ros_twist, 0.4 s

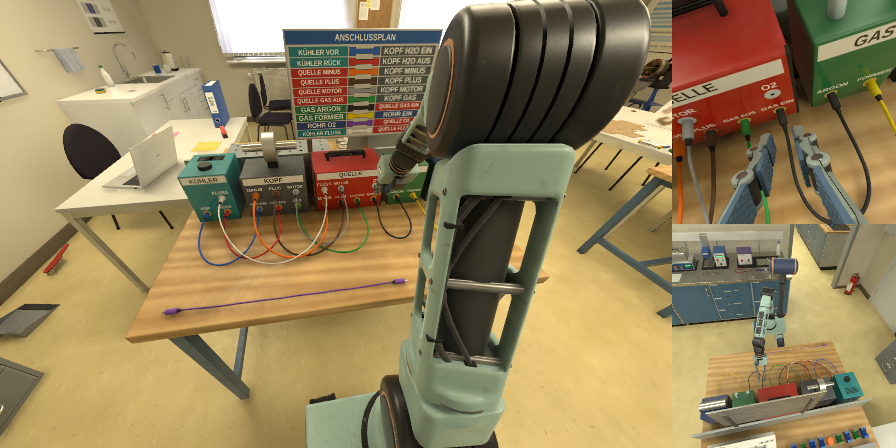R 622 -133 131, 58 -3 -82, -5 -100 1, 24. Base. Head -9 41. Camera 3 122 547, 74 -11 -66, -15 -99 0

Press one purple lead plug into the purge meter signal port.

twist: {linear: {x: -0.128, y: 0.013, z: 0.018}, angular: {x: 0.02, y: 0.00, z: -0.69}}
gripper: {position: 0.024}
cmd_vel: {linear: {x: 0.000, y: 0.000}, angular: {z: 0.000}}
head: {pan: 0.00, tilt: 0.00}
